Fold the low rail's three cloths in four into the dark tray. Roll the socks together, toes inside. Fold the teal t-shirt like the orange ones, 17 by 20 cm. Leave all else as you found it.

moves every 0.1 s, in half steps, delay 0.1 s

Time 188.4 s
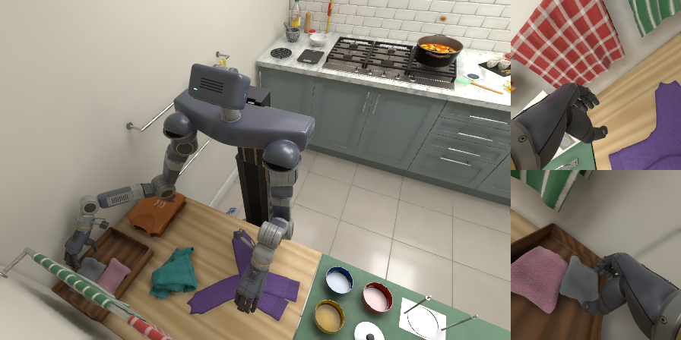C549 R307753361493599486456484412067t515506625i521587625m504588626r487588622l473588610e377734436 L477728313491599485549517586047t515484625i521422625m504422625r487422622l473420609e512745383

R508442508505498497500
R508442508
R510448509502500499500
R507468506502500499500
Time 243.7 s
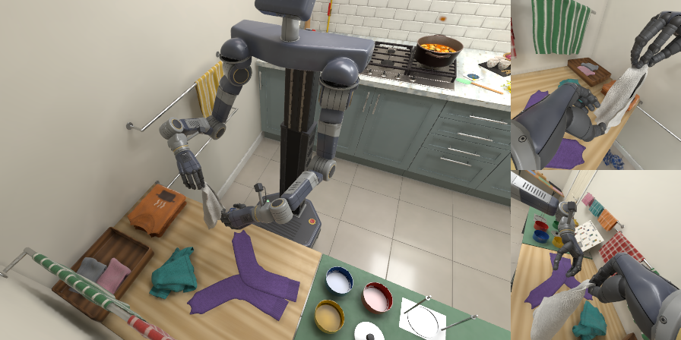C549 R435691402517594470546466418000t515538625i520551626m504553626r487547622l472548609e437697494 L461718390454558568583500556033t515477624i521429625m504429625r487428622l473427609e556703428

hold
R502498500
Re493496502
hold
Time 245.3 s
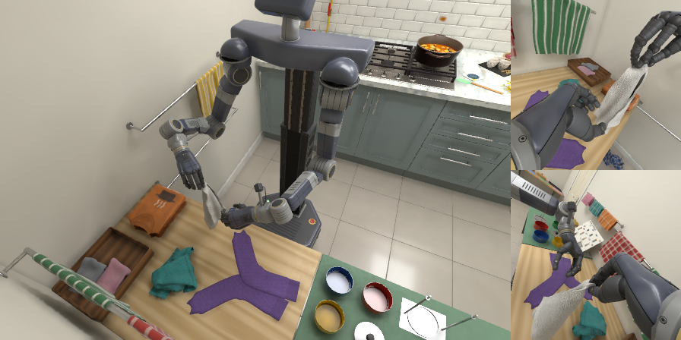C549 R435691402517594470546466418000t515538625i520551626m504553626r487547622l472548609e437696494 L461718390454558568583500556033t515477624i521429625m504429625r487428622l473427609e556703428

hold
hold
hold
hold
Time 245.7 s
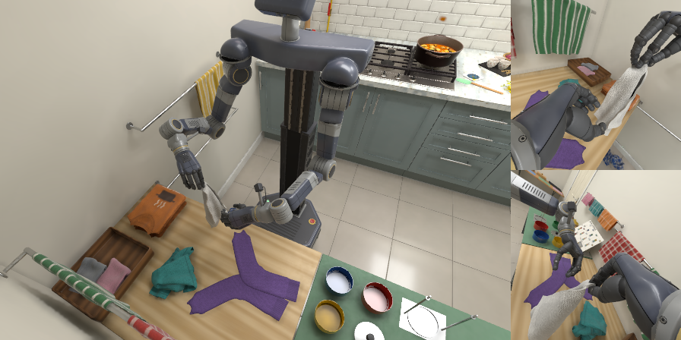C549 R435691402517594470546466418000t515538625i520551626m504553626r487547622l472548609e437696494 L461718390454558568583500556033t515477624i521429625m504429625r487428622l473427609e556703428

hold
hold
hold
hold
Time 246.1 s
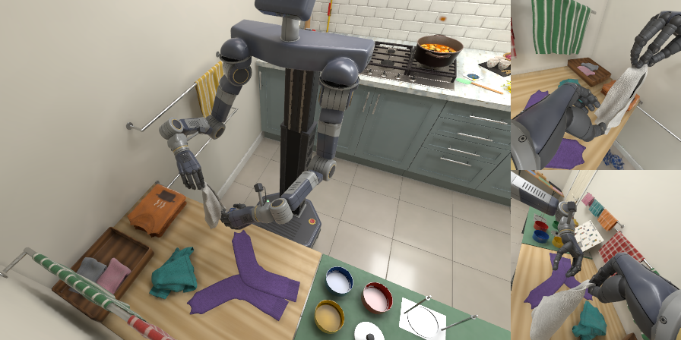C549 R435691402517594470546466418000t515538625i520551626m504553626r487547622l472548609e437696494 L461718390454558568583500556033t515477624i521429625m504429625r487428622l473427609e556703428

hold
hold
hold
hold
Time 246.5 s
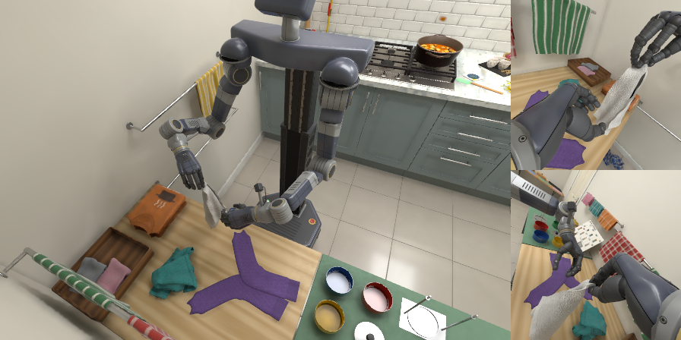C549 R435691402517594470546466418000t515538625i520551626m504553626r487547622l472548609e437696494 L461718390454558568583500556033t515477624i521429625m504429625r487428622l473427609e556703428

hold
hold
hold
hold
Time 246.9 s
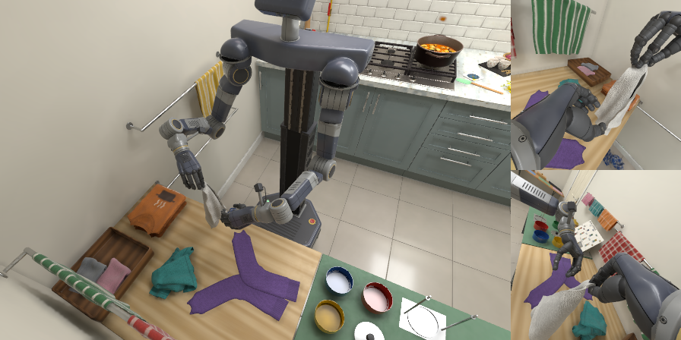C549 R435691402517594470546466418000t515538625i520551626m504553626r487547622l472548609e437696494 L461718390454558568583500556033t515477624i521429625m504429625r487428622l473427609e556703428

hold
hold
hold
hold
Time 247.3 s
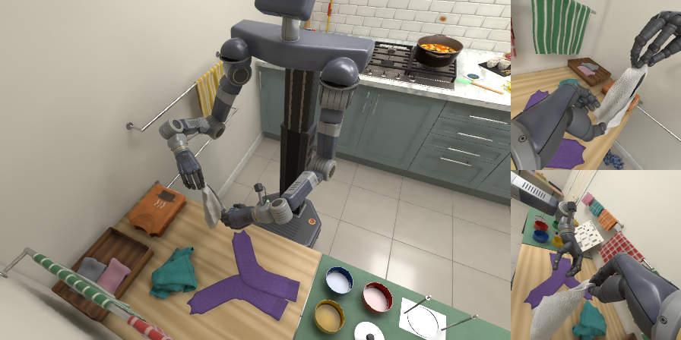C549 R435691402517594470546466418000t515538625i520551626m504553626r487547622l472548609e437696494 L461718390454558568583500556033t515477624i521429625m504429625r487428622l473427609e556703428

hold
hold
hold
hold
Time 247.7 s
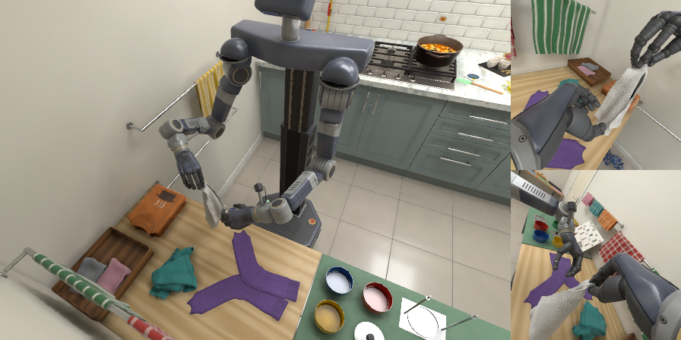C549 R435691402517594470546466418000t515538625i520551626m504553626r487547622l472548609e437696494 L461718390454558568583500556033t515477624i521429625m504429625r487428622l473427609e556703428

hold
hold
hold
hold
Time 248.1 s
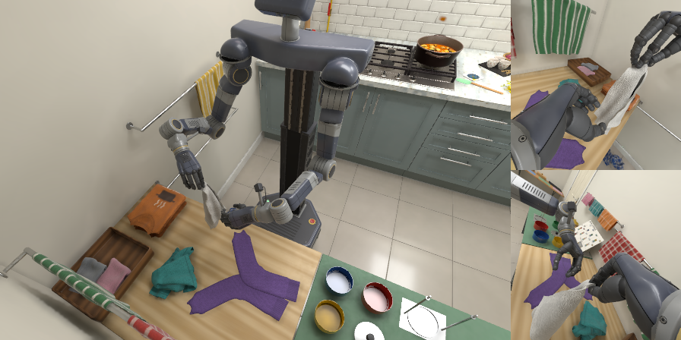C549 R435691402517594470546466418000t515538625i520551626m504553626r487547622l472548609e437696494 L461718390454558568583500556033t515477624i521429625m504429625r487428622l473427609e556703428

hold
hold
hold
hold
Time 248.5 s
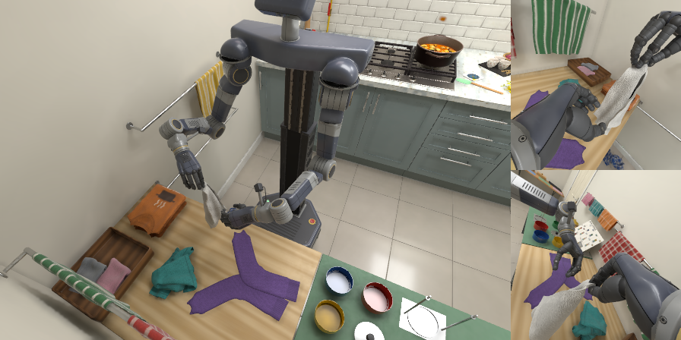C549 R435691402517594470546466418000t515538625i520551626m504553626r487547622l472548609e437696494 L461718390454558568583500556033t515477624i521429625m504429625r487428622l473427609e556703428

hold
hold
hold
hold
hold
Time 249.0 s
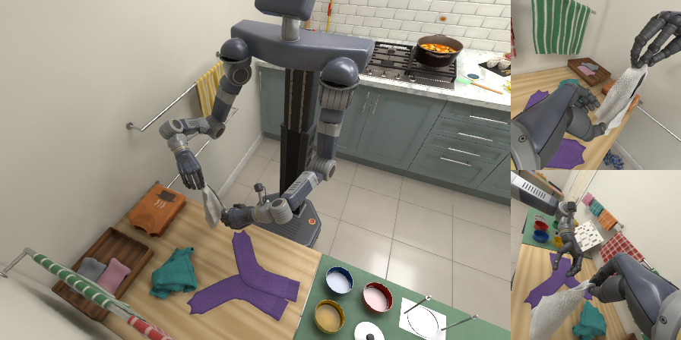C549 R435691402517594470546466418000t515538625i520551626m504553626r487547622l472548609e437696494 L461718390454558568583500556033t515477624i521429625m504429625r487428622l473427609e556703428

hold
L501500502
L497508512
L492516523
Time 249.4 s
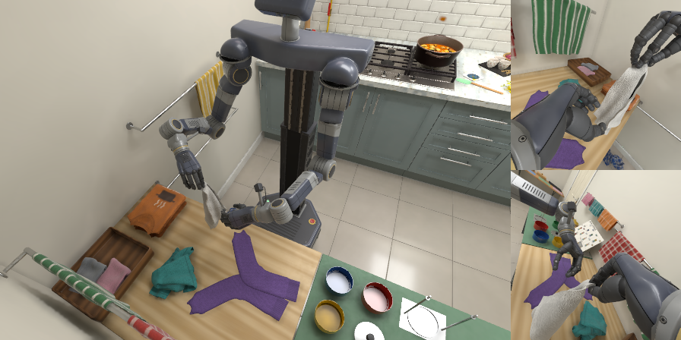C549 R435691402517594470546466418000t515538625i520551626m504553626r487547622l472548609e437696494 L460718391454558568583500556033t515477624i521429625m504429625r487428622l473427609e556703428

L489520526
L489520526
L490520524502500500500
L490520524
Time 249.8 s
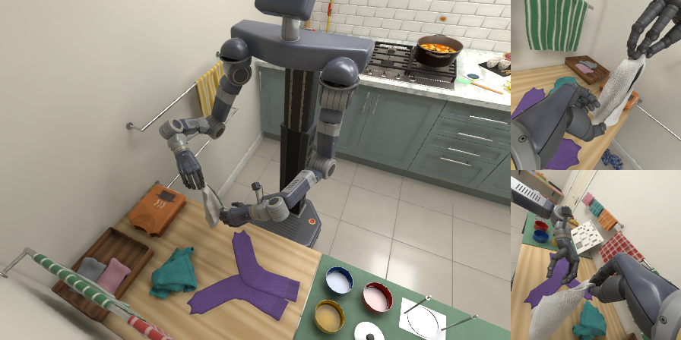C549 R435691402517594470546466418000t515538625i520551626m504553626r487547622l472548609e437696494 L458723396454558568583500556033t515477624i521429625m504429625r487428622l473427609e556704431

L489520526
L490520524
L493516521
L493512519
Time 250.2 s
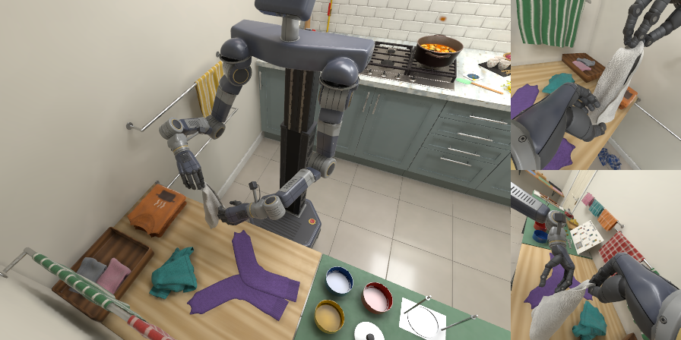C549 R435691402517594470546466418000t515538625i520551626m504553626r487547622l472548609e437696494 L455727401454557568583500556033t515477624i521429625m504429625r487428622l473427609e557704433

L492512516
L492512516
L492512516
L492510516
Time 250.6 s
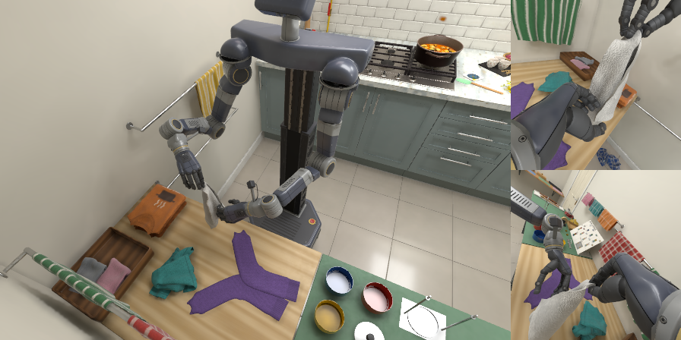C549 R435691402517594470546466418000t515538625i520551626m504553626r487547622l472548609e437696494 L453730405454557568583500556033t515477624i521429625m504429625r487428622l473427609e557705435

L492510516
L494510515
L498506510
L501502504
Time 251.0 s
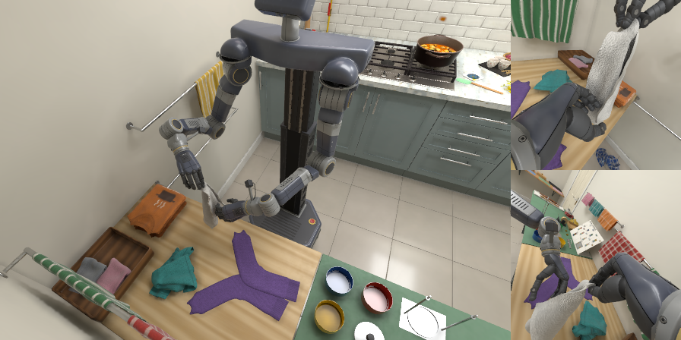C549 R435691402517594470546466418000t515538625i520551626m504553626r487547622l472548609e437696494 L451733408454557568583500556033t515477624i521429625m504429625r487428622l473427609e557705435

hold
hold
hold
hold
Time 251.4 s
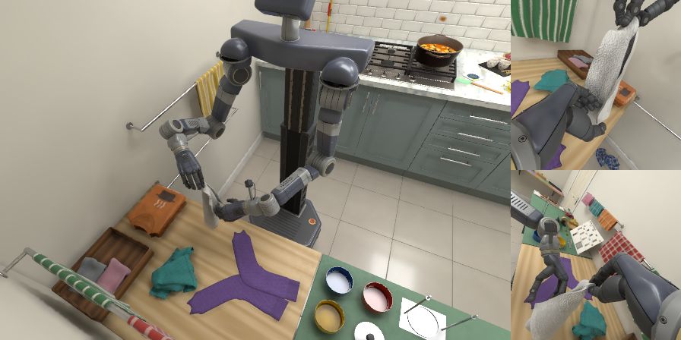C549 R435691402517594470546466418000t515538625i520551626m504553626r487547622l472548609e437696494 L451733408454557568583500556033t515477624i521429625m504429625r487428622l473427609e557705435

hold
hold
hold
hold
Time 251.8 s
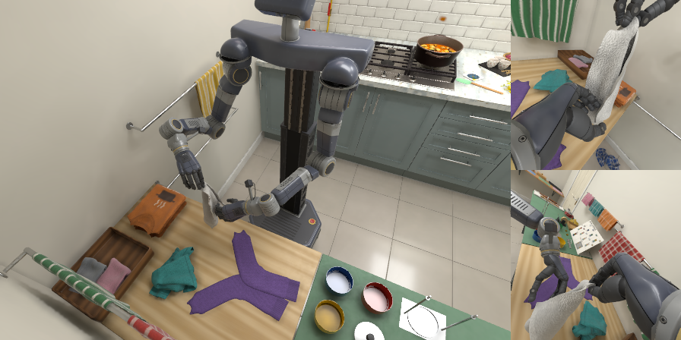C549 R435691402517594470546466418000t515538625i520551626m504553626r487547622l472548609e437696494 L451733408454557568583500556033t515477624i521429625m504429625r487428622l473427609e557705435

hold
hold
hold
Lt500497500i500504500m500503500r500504500l500503500
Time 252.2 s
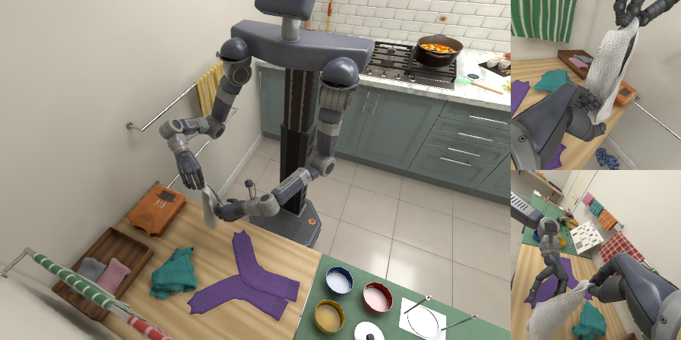C549 R435691402517594470546466418000t515538625i520551626m504553626r487547622l472548609e437696494 L451733408454557568583500556033t515477624i521429625m504429625r487428622l473427609e557705435

Lt500496500i500505500m500505500r500505500l500505500
Lt500496500i500505500m500505500r500506500l500505500
Lt500496500i500505500m500505500r500506500l500505500
Lt500496500i500505500m500505500r500506500l500505500
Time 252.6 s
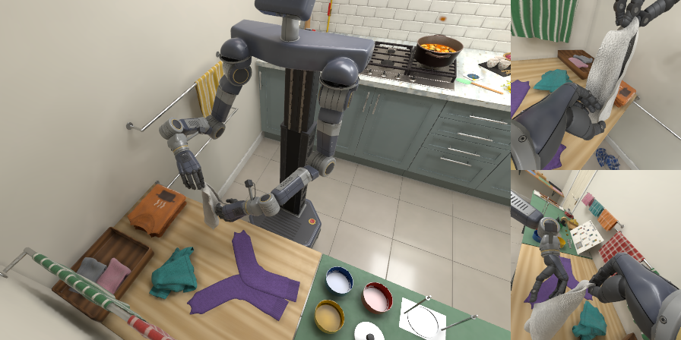C549 R435691402517594470546466418000t515538625i520551626m504553626r487547622l472548609e437696494 L451733408454557568583500556024t515473624i521435625m504434625r487434622l473432609e557705435

Lt500496500i500506500m500505500r500506500l500505500
Lt500496500i500506500m500505500r500506500l500505500
Lt500496500i500506500m500505500r500506500l500505500
Lt500496500i500506500m500505500r500506500l500505500
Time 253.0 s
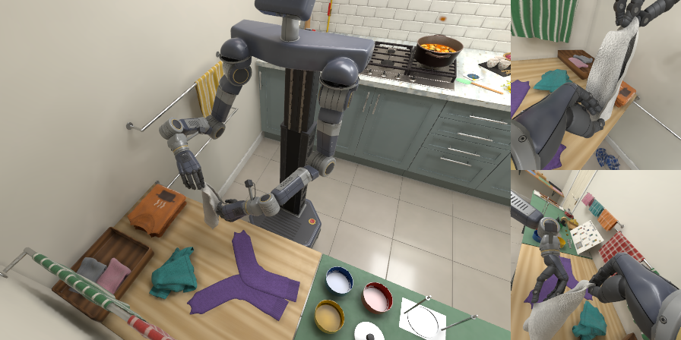C549 R435691402517594470546466418000t515538625i520551626m504553626r487547622l472548609e437696494 L451733408454557568583500556013t515468624i521442626m504440625r487442622l473438609e557705435

Lt500496500i500506500m500505500r500506500l500505500
Lt499496500i500506499m500505500r500506500l500505500
Lt499496500i500507499m500505500r500506500l500505500
Lt500495500m500505500l500505500
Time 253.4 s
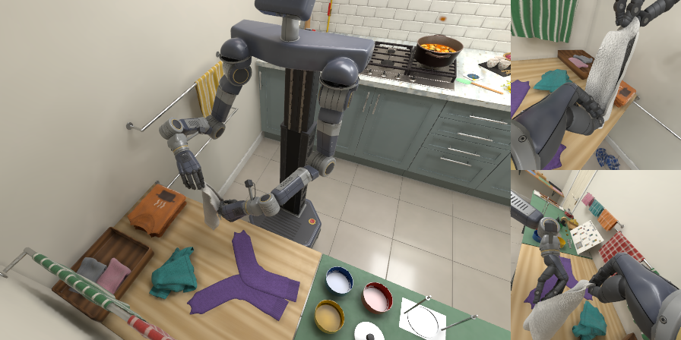C549 R435691402517594470546466418000t515538625i520551626m504553626r487547622l472548609e437696494 L451733408454557568583500556002t515464624i521448626m504446626r487449622l473445609e557705435

Lt500494500m500505500l500505500
Lt500493500m500505500l500504500
Lt500492499
Lt500491499
